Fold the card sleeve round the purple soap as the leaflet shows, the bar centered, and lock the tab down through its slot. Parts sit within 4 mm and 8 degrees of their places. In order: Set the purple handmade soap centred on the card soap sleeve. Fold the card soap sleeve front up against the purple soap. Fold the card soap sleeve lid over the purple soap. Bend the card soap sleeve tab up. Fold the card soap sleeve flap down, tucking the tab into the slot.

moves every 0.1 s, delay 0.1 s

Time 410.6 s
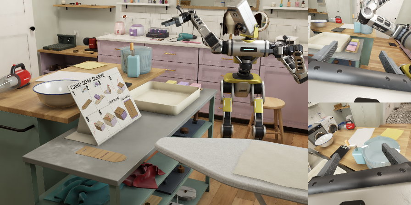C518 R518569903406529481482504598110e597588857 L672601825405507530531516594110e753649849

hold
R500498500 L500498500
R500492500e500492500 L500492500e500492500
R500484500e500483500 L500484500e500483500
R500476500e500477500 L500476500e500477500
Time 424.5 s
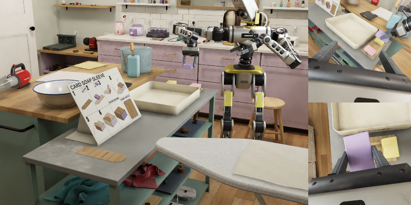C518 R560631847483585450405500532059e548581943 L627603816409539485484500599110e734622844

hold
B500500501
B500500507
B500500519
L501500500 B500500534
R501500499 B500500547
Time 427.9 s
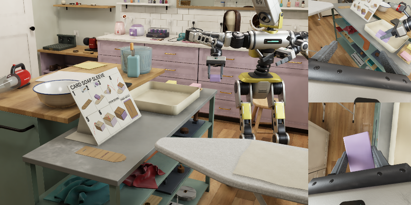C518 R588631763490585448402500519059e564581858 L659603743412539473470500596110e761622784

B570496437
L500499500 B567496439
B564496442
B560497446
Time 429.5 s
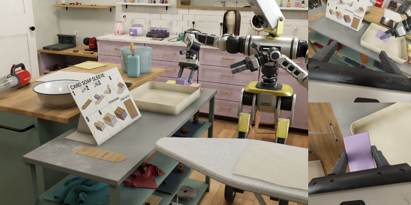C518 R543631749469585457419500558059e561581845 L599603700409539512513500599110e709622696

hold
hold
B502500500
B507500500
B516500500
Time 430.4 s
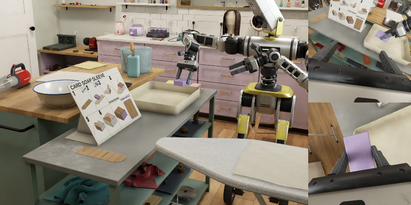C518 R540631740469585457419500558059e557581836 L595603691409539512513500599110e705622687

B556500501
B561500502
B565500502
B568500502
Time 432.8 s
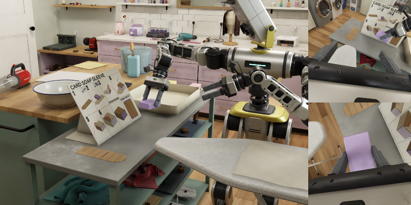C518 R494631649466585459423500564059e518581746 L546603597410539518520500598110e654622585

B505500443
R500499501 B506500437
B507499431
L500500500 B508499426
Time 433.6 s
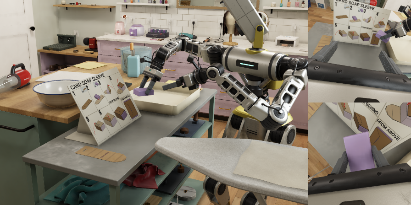C518 R487631703453585476454500589059e550581783 L514603635424539552557500582110e607622580

B508499416
L500500501 B508499417
B508500419
B507500423
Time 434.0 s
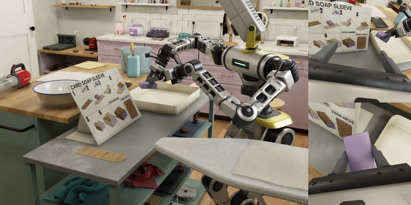C518 R493631732448585486475500597059e568581795 L504603659437539568573500568110e586622585

B507499426
B507499431
B506500437
L500500499 B505500443
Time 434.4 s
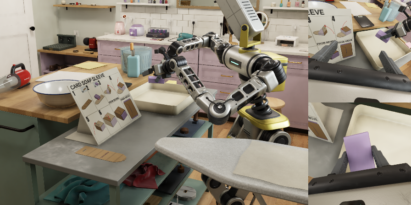C518 R506631762447585499499500600059e597581805 L500603689456539581588500548110e559622598

B505500450
B504500458
L500500499 B503500466
R500499499 B503500474
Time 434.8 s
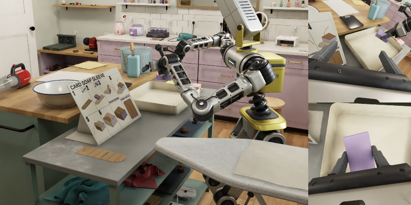C518 R517631777447585507513500599059e612581807 L501603705467539586594500535110e548622606

L500500499 B502500483
R498499499 L499500498 B501500492
R499499499
hold
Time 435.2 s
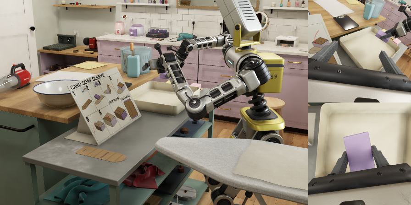C518 R521631781448585509518500598059e615581807 L501603710471539588595500531110e545622609

hold
hold
L498502495499499500483
L496505488499498499500
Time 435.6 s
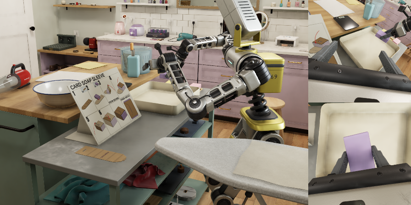C518 R521631781448585509518500598059e615581807 L501603709471539587595500532101e545622608

L492510478498496498500
L488515468497494497500
L484519459495492496500
L482522453495490495500
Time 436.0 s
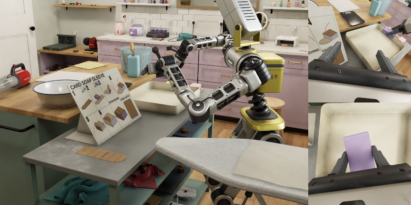C518 R521631781448585509517500598059e615581807 L496609696465544583592498540093e548623599

L481523451495490495500
L482523450495490495500
L482523451494490495500
L482523451494490495500
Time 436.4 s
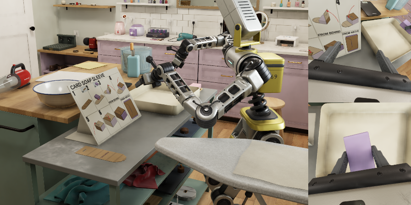C518 R521631781448585509518500598059e615581807 L488618675457553573585495553093e554624587

L481523450494491495500
L482523450495491495500
L482522450495490495500
L482523451494490496500
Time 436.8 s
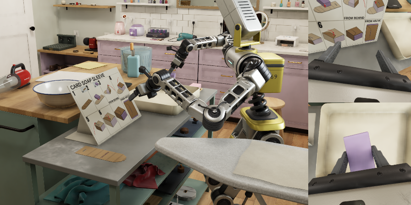C518 R521631781448585509518500598059e615581807 L481628654452562562576494565093e560622579

L482523450494490496500
L482523450495490495500
L482522450495490495500
L482522450494490495500
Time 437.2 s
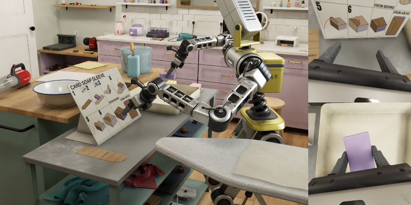C518 R521631781448585509518500598059e615581807 L474637635449569552567494574093e563621575

L483522450494490496500
L483522450494490496500
L483523450494490495500
L483522451495490495500
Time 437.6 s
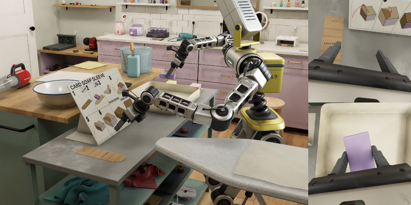C518 R521631781448585509518500598059e615581807 L466646614447576538555497583093e564619573

L485520455495491496500
L487516462496492497500
L491511473497495498500
L494507484498497499500
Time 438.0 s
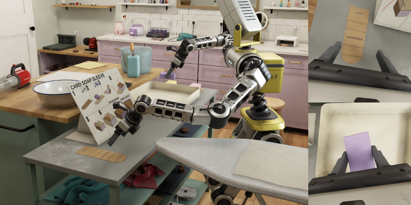C518 R521631781448585509518500598059e615581807 L460654596448581527544499590093e561617574

L498503492
L500501498499499500500
L500500500
hold
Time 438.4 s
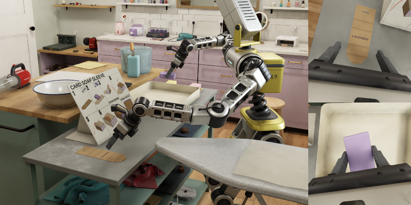C518 R521631781448585509518500598059e615581807 L459656593448582524543500590093e560617575

L500501500
L499506501
L498513502
L498523503
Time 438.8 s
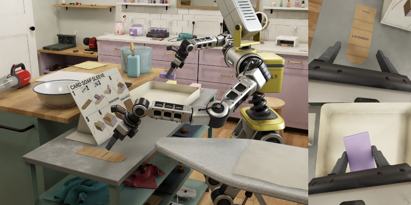C518 R521631781448585509518500598059e615581807 L459658593448582524542500591093e560618576

L497530503
L498528502
L499521501
L500514500
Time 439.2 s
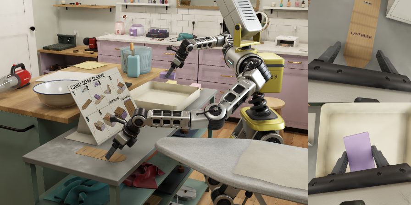C518 R521631781448585509518500598059e615581807 L458669594448582524543500590093e559621579

L500508500
L499503500
hold
hold
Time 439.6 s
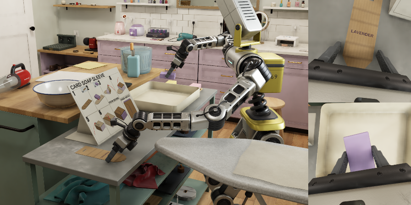C518 R521631781447585509518500598059e615581807 L458671594448582525543500590093e559622579

L500502500500500500483
hold
hold
hold
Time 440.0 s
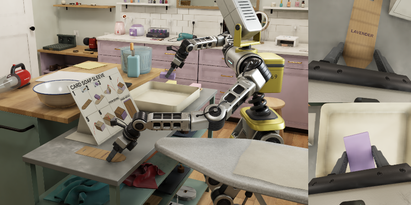C518 R521631781448585509518500598059e615581807 L458671594448581525543500590079e559622579

hold
L500502501499497499496
L500502502499492498500
L501502503499488497500
L502502505498484496500
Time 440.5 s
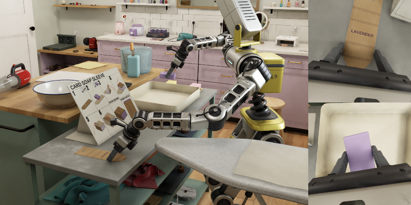C518 R521631781448585509518500598059e615581807 L458671595447583520536500593079e559622579

L503503508499483495500e498505506
L504502511499482495500
L505502513499482496500
L506503514500482495500
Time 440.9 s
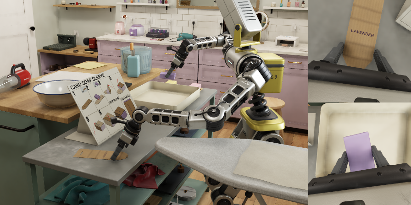C518 R521631781448585509518500598059e615581807 L460671599450586504508500600079e558623581

L507502517500483495500
L508502519501483495500
L509502521501483495500
L510502522501482495500
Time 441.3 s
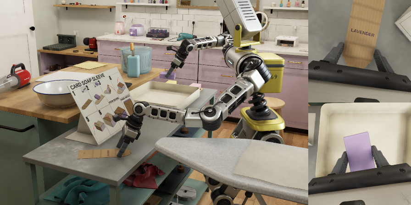C518 R521631781448585509518500598059e615581807 L463671606456589492482500598079e555625586

L511503525501482496500
L511503527502482496500
L512503530503483495500e490499518
L513503531503483495500e489496518
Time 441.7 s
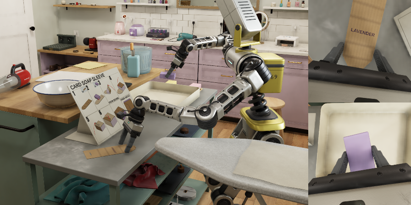C518 R521631781448585509518500598059e615581807 L468671618465592483457500590079e552625594

L514503532503482496500e489494517
L515503534503482496500e490495519
L516503536504483496500e490495520
L517503538504483497500e491497521
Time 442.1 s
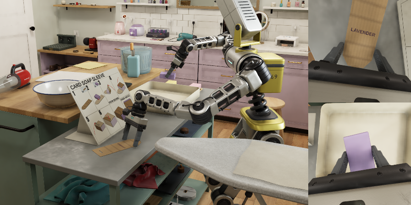C518 R521631781447585509518500598059e615581807 L473671630473594479438500578079e548623600

L518503540503482497500e490495523
L518503541504482497500e492496525
L519504543504482497500e492495527
L519503545504482498500e495497528
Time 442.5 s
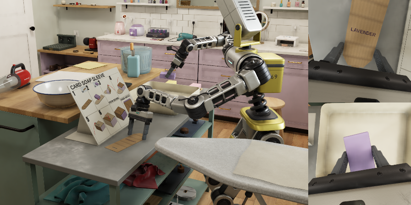C518 R521631781447585509518500598059e615581807 L482672649485596477418500557079e543620612

L519503544504484498500e497500528
L518504541504485498500e497498527
L514503534503488499500e499498521
L511503526503491499531e500500517
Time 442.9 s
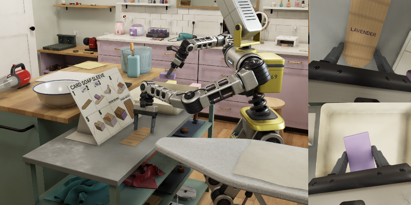C518 R521631781448585509518500598059e615581807 L489672664491597479408500539079e542620621

L506503514
L501503506
L498503502500500500500
L499503501
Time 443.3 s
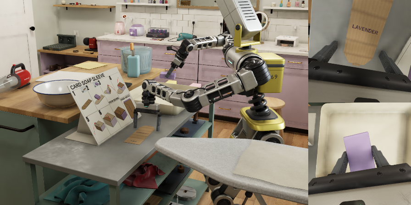C518 R521631781447585509518500598059e615581807 L491672669493598480406500533109e542619626

hold
hold
R500495500 L499496501
R500489500 L499488500501501500500
R500479500 L497480496500503501500
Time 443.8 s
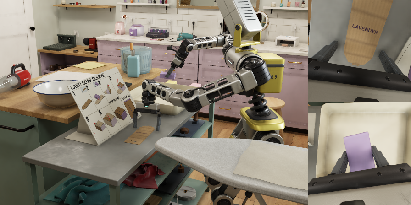C518 R521631781448585509518500598059e615581807 L491671670493598480406501533110e542619626

R500472498 L496478490500506502500
R497474491 L493484484499512502500
R494482481500501500500 L490493478498517503500
R491495469500502499500 L489498476498519503500
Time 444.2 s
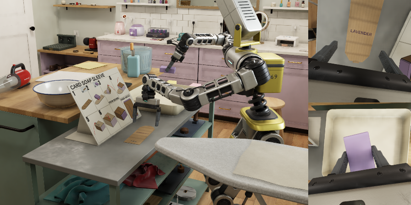C518 R520620779448585509518500598059e611582807 L489663665488597480411498545110e541616618

R488506459500503499500 L489498475498519504500
R487513453500503499500 L489498476498518504500
R486515451500502499500 L489498476498518504500
R486515451499502499500 L490498476498519503500
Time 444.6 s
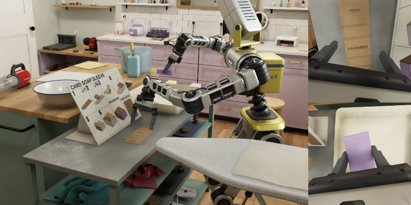C518 R516622764449585511521500598059e595588807 L485663656479596482425496565110e542616609

R486516451499503499500e443519478 L490498476498519503500
R487516451500503499500 L489499476498519504500
R487515451500502500500 L489499476498519504500
R487515451499502500500 L490498476498518504500
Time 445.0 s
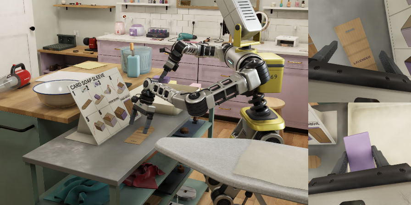C518 R509629740451586513525500597059e565599794 L480662644468594487449494586110e545614595

R486515451500503499500 L490498477498518504500
R486515451500503499500 L490498477498519504500
R486515450500502499500 L490498477498519503500
R487515451499502499500 L491498477498518503500
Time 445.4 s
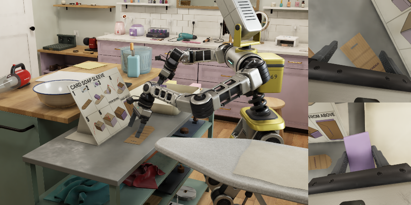C518 R503636719453587515530500595059e548605776 L475661634460592494475495597110e549612586

R487514451499503500500 L490498477498518504500
R487514451499503500500 L490498477498519504500
R487515451500502499500 L491498477498519504500
R486515452500502499500 L491498477498519504500
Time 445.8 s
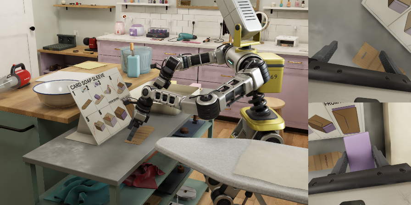C518 R498642701454588516533500594059e540608761 L472660626456590502499497600110e553611580

R487515454 L491498477498518504500
R487515456499501500500 L492498479498517503500
R488516457 L493498483498515503500
R488517458 L495499488499510503500
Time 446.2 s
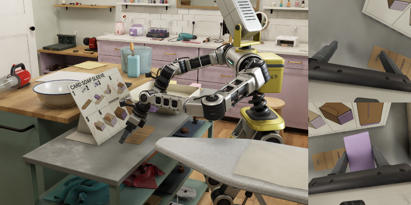C518 R492649681456588518536499593059e535610740 L468660616453588512526501597110e557609574

R489517461 L497499492499506501500
R490515466 L499500496
R492512471 L499499500500501500500
R494509480
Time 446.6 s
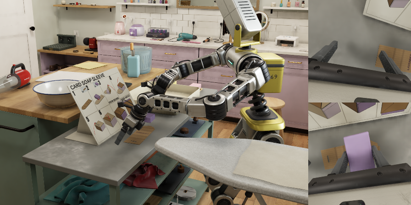C518 R487656663456588518536499593059e537610719 L466659612453587516536503593110e558609573

R496505488
R497502495
L501500500
hold
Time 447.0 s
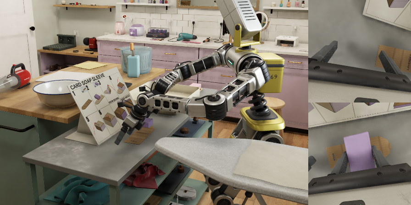C518 R486658658456588517536500593059e538610715 L466659613453587516536502593110e558609573

hold
R500505500
R500510500
R500517501500501500500
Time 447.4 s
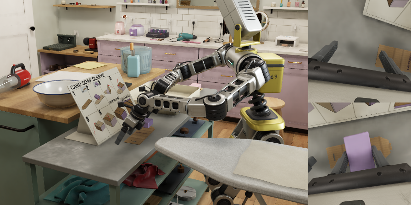C518 R486660658456588517536500593059e538611715 L467659612453587516536503593110e558609573

R499521501
R499519501
R500513500
R501508500 L500500500
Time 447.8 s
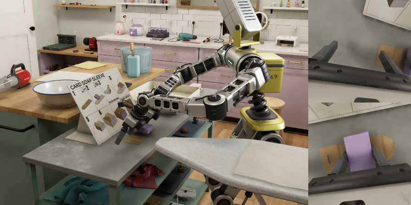C518 R485667658456588517537500593059e539614714 L467659612453587516536502593110e558609573

R500505499500500500540
R500503500500500500540
R500501500500500500536
hold
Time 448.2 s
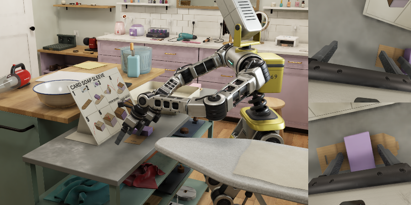C518 R485669658456588517537500593100e540615714 L467659612453587516536503593110e558609573

hold
hold
hold
hold
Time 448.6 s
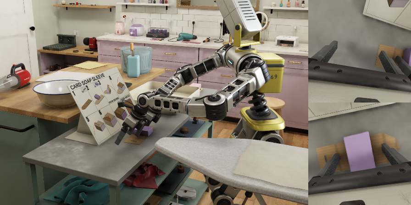C518 R485669658456588517537500593110e540615714 L467659612453587516536502593110e558609573

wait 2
R499491501501500500500
R499482503502500501500
R501477511502500502500 L500502500
R505478521502500502500 L500504500
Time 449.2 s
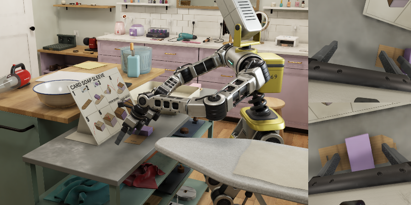C518 R485665659455587519537499593110e538613716 L467659612453587516536502593110e558609573

R511486534502500501500 L500507501
R516495544 L500509501
R518502548e500505553 L500511501
R518506547 L499512501
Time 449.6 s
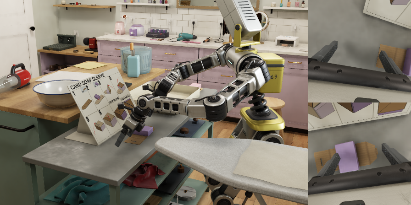C518 R489659672454586520536498593110e537614730 L467662613453587516536502593110e558610573

R516516539 L500513500
R512525530 L500512500
R507525518 L499512500
R503519508 L500511500
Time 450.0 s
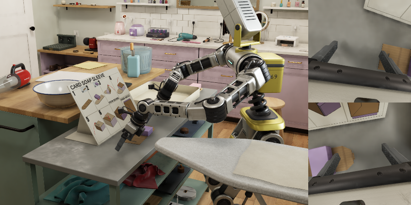C518 R496665688454586520536498593110e539617747 L466667613453587516536502593110e558612574

R501512502 L500509500
R500507501 L500506500
hold
hold
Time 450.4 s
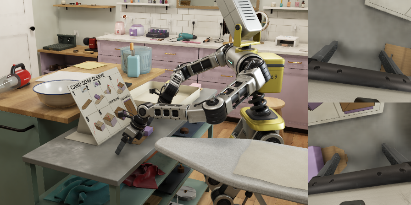C518 R497670691453586520536498593110e541619749 L466671613453587516536503593110e558614575

hold
L500501501
L501501503
L501501504
L501501504
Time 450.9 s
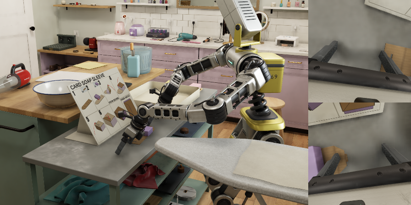C518 R497671691453586520536498593110e541619749 L467671613453587516536502593110e558614575

hold
L500500502
L500497502
L500492502
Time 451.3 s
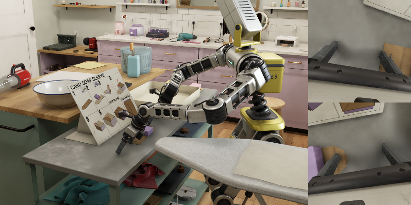C518 R497671691453586520536498593110e541619749 L467671614453587516536503593110e558613575

L500487503
L500485504
L501484505
R500503500 L502483507
